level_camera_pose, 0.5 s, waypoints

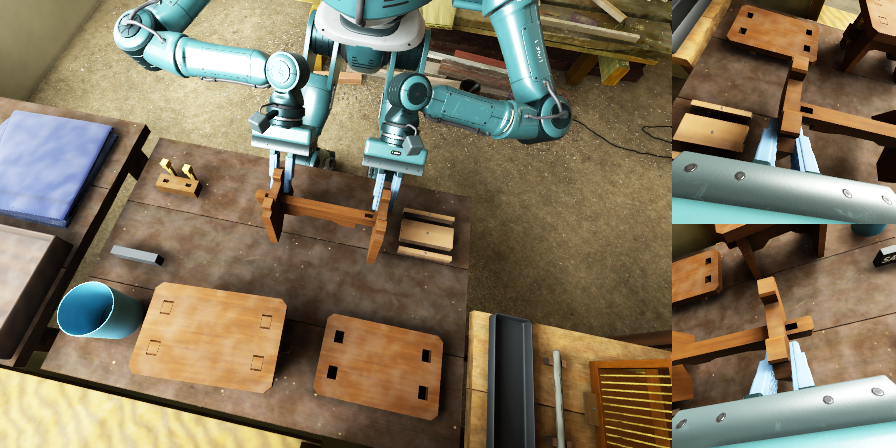R -93 590 342, -11 77 -63, -98 3 21, 16. L 109 588 299, -14 72 -68, -98 0 20, 16. Base. Camera 1397, 3 92 40, 100 -3 0
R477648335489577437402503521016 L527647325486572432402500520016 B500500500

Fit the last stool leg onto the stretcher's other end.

R479647335490576436402504521000 L525647325485572432402499521000
